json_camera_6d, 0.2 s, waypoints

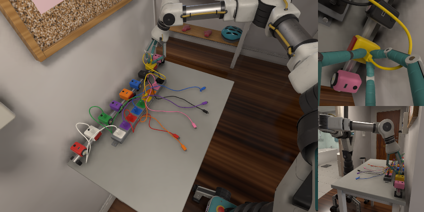R -46 -246 945, -32 56 77, -82 -56 6, 1, tips 0 -15 197, 4 1 200, -2 0 200. Base. Camera 681, -4 -62 -79
{"arm": {"position": [-0.046, -0.246, 0.945], "rotation": [-0.467, 0.611, -0.639, -0.824, -0.563, 0.064], "gripper": 0.001, "thumb": [0.000, -0.015, 0.197], "index": [0.004, 0.001, 0.200], "middle": [-0.002, 0.000, 0.200]}, "base": [0.000, 0.000, 0.000]}

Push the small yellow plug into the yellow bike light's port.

{"arm": {"position": [-0.046, -0.243, 0.948], "rotation": [-0.466, 0.616, -0.634, -0.826, -0.559, 0.064], "gripper": 0.050, "thumb": [0.000, 0.012, 0.186], "index": [-0.035, -0.020, 0.175], "middle": [0.037, -0.021, 0.174]}, "base": [0.000, 0.001, 0.000]}
